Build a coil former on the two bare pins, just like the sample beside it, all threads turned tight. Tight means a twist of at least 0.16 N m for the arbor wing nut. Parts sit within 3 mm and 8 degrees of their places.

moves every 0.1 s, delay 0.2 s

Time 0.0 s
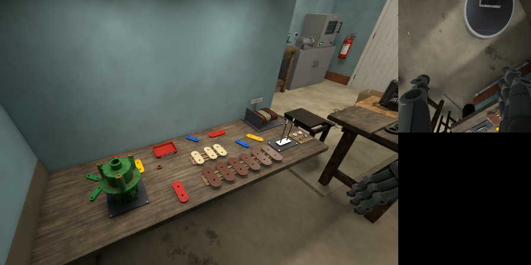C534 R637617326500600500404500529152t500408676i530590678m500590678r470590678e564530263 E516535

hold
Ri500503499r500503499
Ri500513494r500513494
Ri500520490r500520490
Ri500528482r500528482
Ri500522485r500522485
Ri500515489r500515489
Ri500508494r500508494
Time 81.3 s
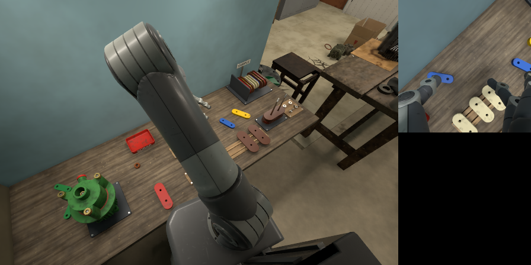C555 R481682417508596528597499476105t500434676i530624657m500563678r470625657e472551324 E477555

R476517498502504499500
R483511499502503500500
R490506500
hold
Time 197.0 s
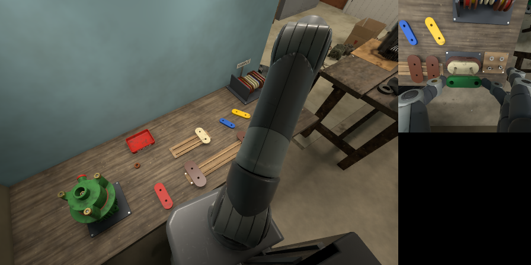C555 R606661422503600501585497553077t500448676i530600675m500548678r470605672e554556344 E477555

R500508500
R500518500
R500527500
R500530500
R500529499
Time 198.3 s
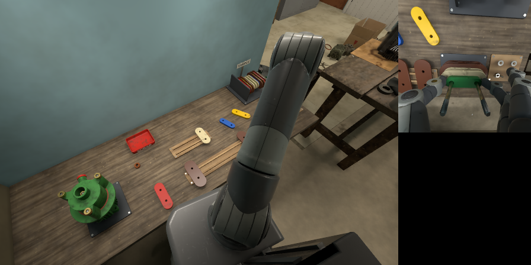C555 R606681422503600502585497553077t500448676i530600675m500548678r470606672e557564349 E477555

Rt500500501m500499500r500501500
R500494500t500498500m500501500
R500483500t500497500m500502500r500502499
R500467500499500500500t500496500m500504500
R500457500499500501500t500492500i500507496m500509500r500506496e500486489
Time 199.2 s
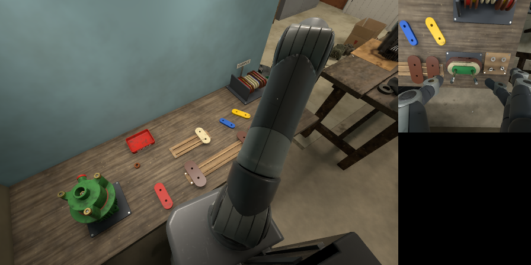C555 R606660422501600501585499553101t500436676i530609669m500561678r470612667e556557344 E477555

R500479500i500507494
R500486500r500506495
R500493500i500505496
Ri500504496
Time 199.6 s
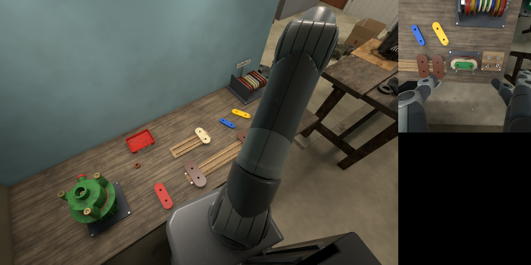C555 R606649422500600501585499553124t500426676i530617664m500573678r470623659e554553342 E477555

hold
Ri500505496
Ri500508493
Ri500510491 B495500493
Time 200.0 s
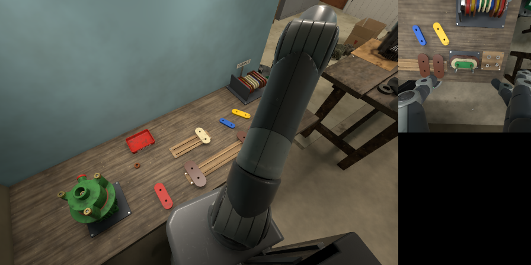C555 R606648422500600500585500553125t500425676i530617664m500573678r470624657e554553341 E477555

Ri500505496 B486500481
R502499498i500504496 B477501467
R503499497 B469501454
R502500498i500501499 B461502445
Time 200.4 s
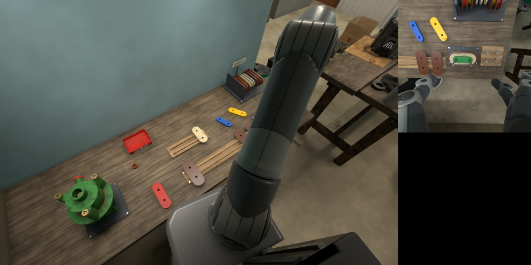C555 R606648422501600500585500553125t500425676i530623659m500573678r470624657e553553342 E477555

R500500499 B455503437
R502499498 B452503431
B450503429
B449503429
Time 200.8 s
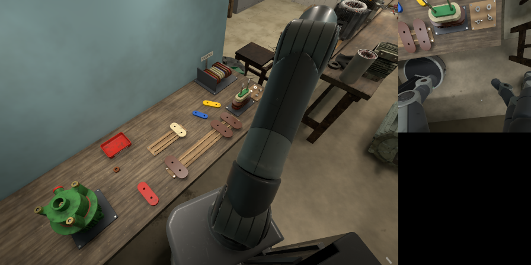C555 R607648422500600500585500553125t500425676i530625657m500573678r470624657e551553345 E477555

B450503430
B454503434
B459503441
R498500501 B465502452
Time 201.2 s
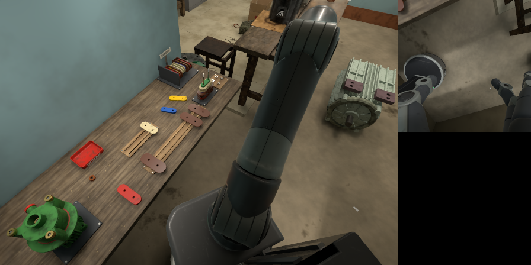C555 R607648422500600500585500553125t500425676i530625657m500573678r470624657e551554345 E477555

B473501464
R497500501 B482501475
B492501487
R498500502 B502501495
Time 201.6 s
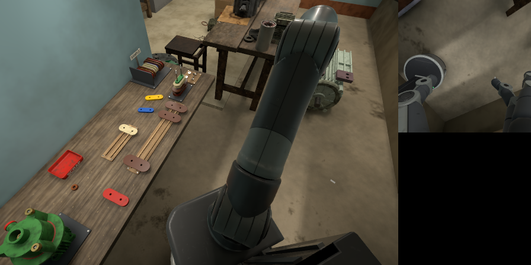C555 R606647422500600501585500553125t500425676i530625657m500573678r470624657e553553343 E477555

B514501493
B525500485
R500501502499500500500 B536500476
R502501500 B545499471
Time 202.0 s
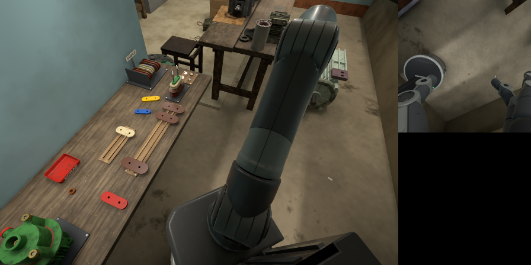C555 R606647422500600501585500553125t500425676i530624657m500573678r470624657e555553341 E477555

B553499467
B559498465
B562498463
B564498463
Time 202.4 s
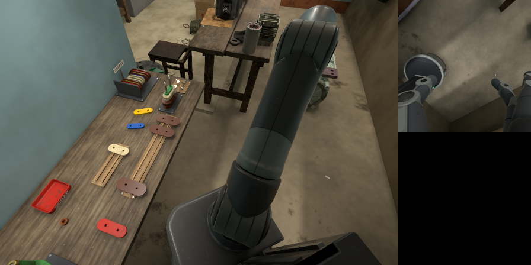C555 R606647422500600500585500553125t500425676i530624657m500573678r470624657e555554339 E477555

B562498464
B559498465
B554498468
B547498473
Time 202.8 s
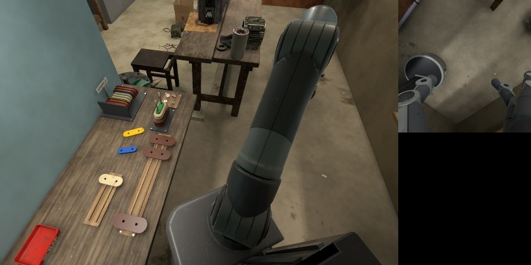C555 R606648422500600500585500553125t500425676i530624657m500573678r470624657e555554341 E477555

B538499478
B528499485
R499499499 B517499491
hold
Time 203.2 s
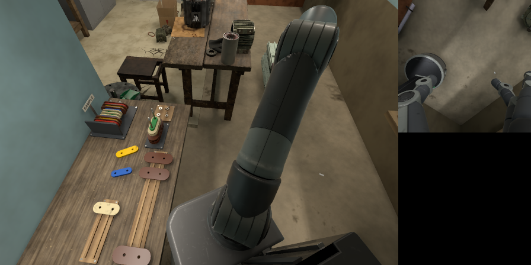C555 R606648422500600500585500553125t500425676i530624657m500573678r470624657e555554341 E477555

hold
hold
hold
hold
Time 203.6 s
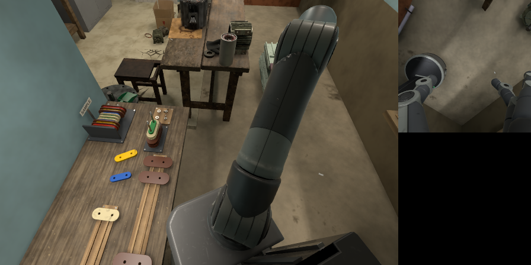C555 R606647422500600500585500553125t500425676i530624657m500573678r470624657e554554342 E477555

hold
hold
hold
B500500500
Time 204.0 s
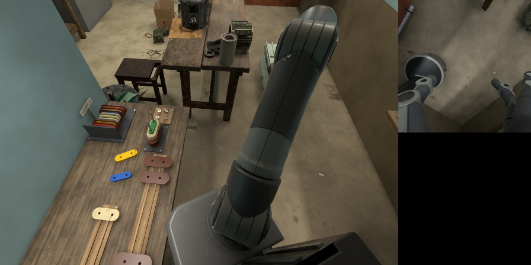C555 R606648422500600500585500553125t500425676i530624657m500573678r470624657e555554342 E477555

E510501
E535503
E568507
E600510
E622512
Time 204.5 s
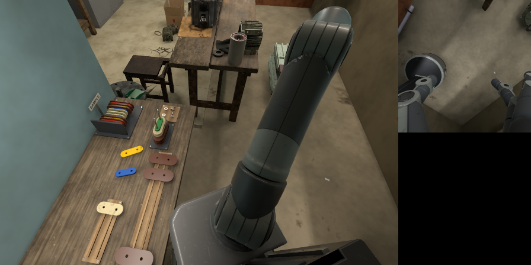C555 R621647413500600500589500546125t500425676i530624657m500573678r470624657e563553337 E482555

E630513
E623512
E601510
E568507
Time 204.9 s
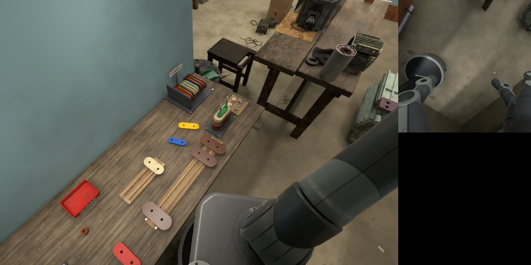C558 R694647329500600500600500496125t500425676i530624657m500573678r470624657e606553291 E512558

hold
hold
hold
hold
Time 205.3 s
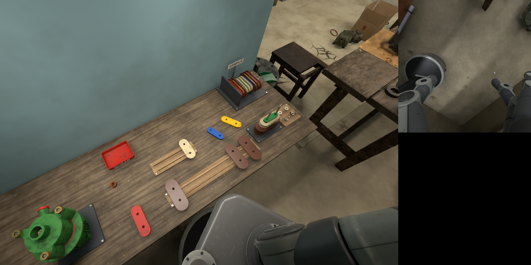C560 R714646268500600500594500467125t500425676i530624657m500573678r470624657e619552258 E529560

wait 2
R498500501500499500500
R486503505500496500500
R472505510500492500500
R458507515500487500500
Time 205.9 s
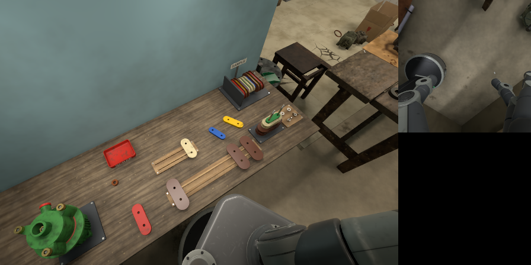C560 R714646266500600500594500467125t500425676i530624657m500573678r470624657e619552257 E529560

R447509519500484500500
R442511520500482500500
R441511520500481500500
R440512521500482501500
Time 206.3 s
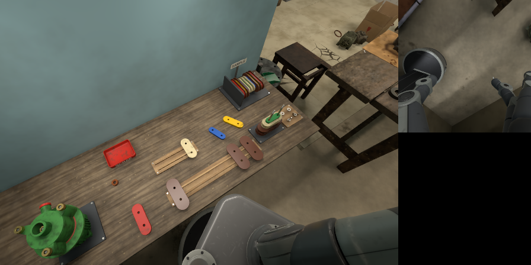C560 R700649271500600500598500481125t500425676i530624657m500573678r470624657e607541258 E529560

R440512521500482501500
R440511521500482501500
R440511520499482501500
R440512521499482501500
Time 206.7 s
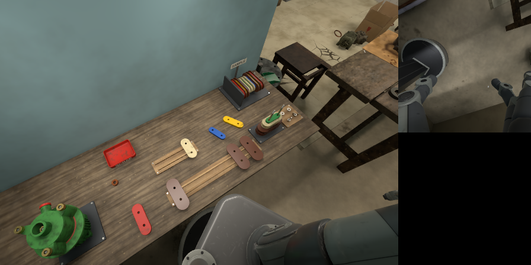C560 R673654281501600500600499510125t500425676i530624657m500573678r470624657e591530257 E529560

R441512521500482501500
R441511520500482501500
R441511520500481501500
R441512521500481501500
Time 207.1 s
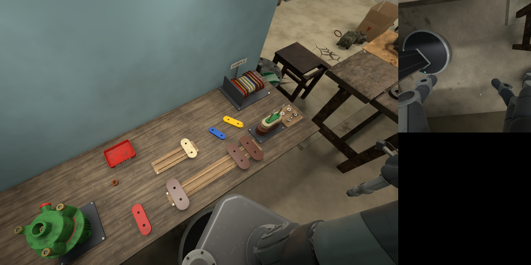C560 R643660292501600500591499541125t500425676i530624657m500573678r470624657e578525257 E529560

R441512521501482501500
R440512520501482501500
R440511520500482501500
R441511521500482501500
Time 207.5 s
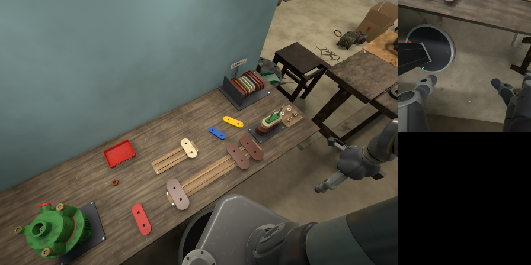C560 R617666301501600500575499566125t500425676i530624657m500573678r470624657e569522257 E529560

R441512521500482500500
R441512521501482500500
R440512521501482501500
R441512521500482501500
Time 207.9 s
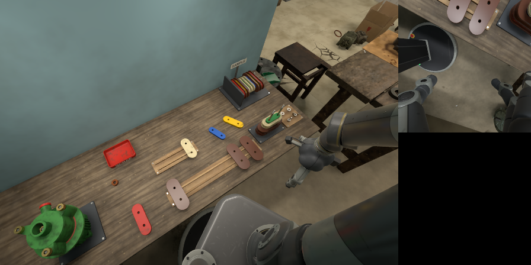C560 R590671311501600500554499584125t500425676i530624657m500573678r470624657e563521260 E529560

R441512521500482501500e499506522
R440512521501481501500e498507525
R440512520501481502500e493509529
R440512521500482502500e489511531
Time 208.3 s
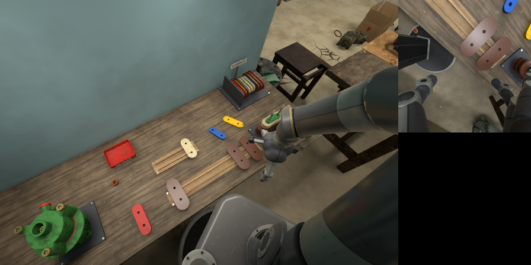C560 R564676320502600500528499596125t500425676i530624657m500573678r470624657e560523268 E529560

R441512522500482501500e487513532
R441512522501482501500e484514533
R441511521501482501500e481516532
R440511520501482501500e479518531
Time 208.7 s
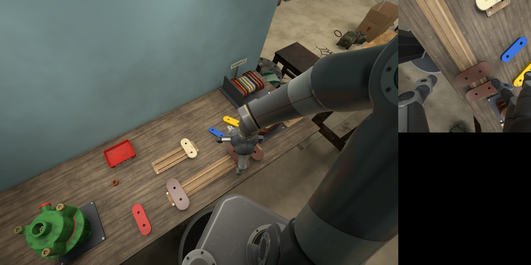C560 R537682330501600500499500600125t500425676i530624657m500573678r470624657e555528282 E529560

R441512520501482501500
R445511519501483500500
R451510518500484500500
R459508514500487501500
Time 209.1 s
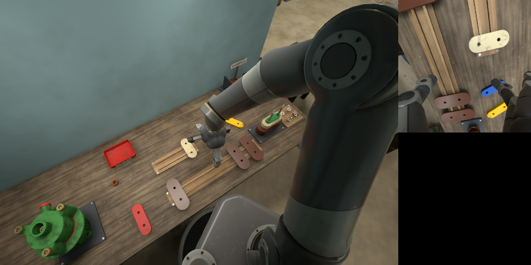C560 R510687339500600501471499596125t500425676i530624657m500573678r470624657e546536297 E529560

R467506511501490501500
R477504508501493501500
R485502505501495501500
R493501503
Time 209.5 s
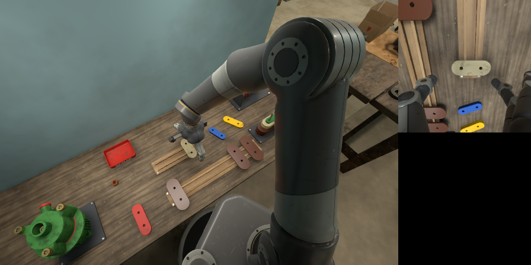C560 R491691346500600500452500588125t500425676i530624657m500573678r470624657e537544306 E529560

hold
hold
hold
hold
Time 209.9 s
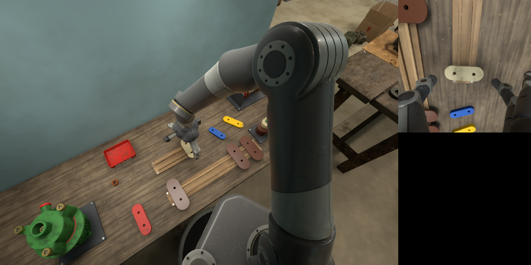C560 R487692348500600501448499585125t500425676i530624657m500573678r470624657e535546307 E529560

R500508500
R500517500500501500500
R499520501
R500519501
R500516500
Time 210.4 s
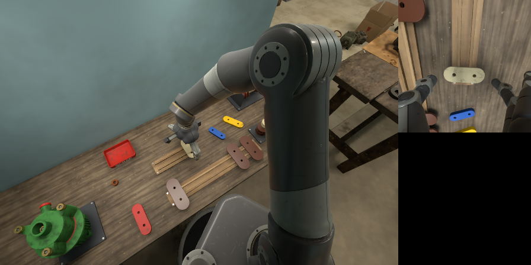C560 R487694348499600501448499585125t500425676i530624657m500573678r470624657e534548309 E529560

R501512499
R500506500
R500502499
hold
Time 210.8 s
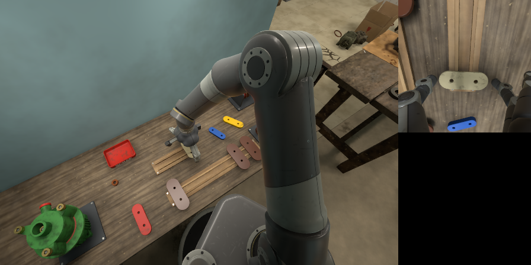C560 R487703348499600501449499586125t500425676i530624657m500573678r470624657e532552313 E529560

hold
Rt500504500m500496500
Rt500505500m500495500
hold
Rm500495500
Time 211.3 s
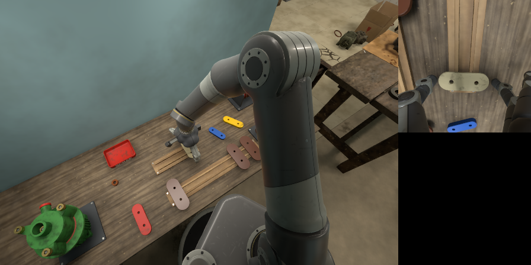C560 R487703348499600501449499586122t500426676i530624657m500572678r470624657e531552313 E529560

Rm500495500
Rt500502500m500495500
Rt500503500m500495500
Rt500504499m500495500
Rt500501500
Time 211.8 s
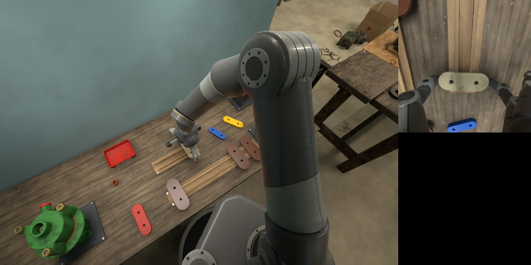C560 R487703348499600501449499586112t500430676i530624657m500565678r470624657e531552313 E529560

Rt500505501i500496504m500490501r500497502
Rt500508501i500493506m500485501r500493506
Rt500509501i500493506r500492507
R500498500t500512501i500492506m500485500r500492506
R501490500i500492506r500492506
